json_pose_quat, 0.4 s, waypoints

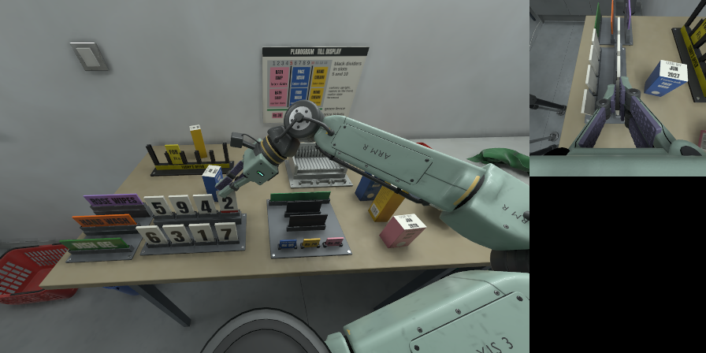R 559 103 139, -5 72 -69, 100 7 0, 5. Base. Camera 241 1 454, 76 1 -65, 1 -100 0
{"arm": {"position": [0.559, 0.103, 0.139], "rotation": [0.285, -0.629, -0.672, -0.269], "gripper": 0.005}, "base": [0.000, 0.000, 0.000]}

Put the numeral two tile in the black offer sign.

{"arm": {"position": [0.580, 0.128, 0.227], "rotation": [0.284, -0.629, -0.672, -0.268], "gripper": 0.000}}
